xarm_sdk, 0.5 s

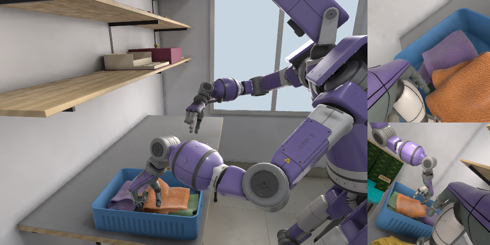R 502 -129 211, 9 40 -91, 20 89 41, 27, tips 15 18 124, 15 77 126, 7 43 75, -10 40 66. L 590 215 78, -15 -1 -99, -99 -7 15, 30, tips 15 -16 124, 15 -78 125, 6 -43 74, -10 -40 66. Base. Camera 317 816 569, 22 -92 -32, -97 -23 -3
right.set_servo_cartesian([502.3, -128.8, 210.9, 156.0, 0.1, 167.1])
right.set_gripper_position(241)
right.move_thumb(14.5, 17.6, 124.1)
right.move_index(15.1, 76.5, 125.6)
right.move_middle(6.6, 43.2, 74.7)
right.move_ring(-9.9, 40.3, 66.0)
left.set_servo_cartesian([590.3, 215.4, 78.1, 171.1, -0.2, -86.2])
left.set_gripper_position(263)
left.move_thumb(14.7, -15.8, 124.2)
left.move_index(15.1, -77.7, 125.4)
left.move_middle(6.3, -43.2, 73.7)
left.move_ring(-9.9, -40.3, 65.9)
base.move(0.0, 0.0, 0.0)

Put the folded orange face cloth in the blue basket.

right.set_servo_cartesian([502.2, -129.0, 211.1, 156.0, 0.2, 167.1])
right.set_gripper_position(243)
right.move_thumb(14.6, 17.4, 124.1)
right.move_index(15.2, 76.6, 125.6)
right.move_middle(6.6, 43.2, 74.8)
right.move_ring(-9.9, 40.3, 66.1)
left.set_servo_cartesian([589.6, 215.4, 69.1, 171.3, -0.2, -85.8])
left.set_gripper_position(229)
left.move_thumb(14.7, -19.8, 124.2)
left.move_index(15.1, -73.7, 125.4)
left.move_middle(6.3, -43.2, 73.3)
left.move_ring(-9.9, -40.4, 65.8)
base.move(0.0, -0.1, 0.0)
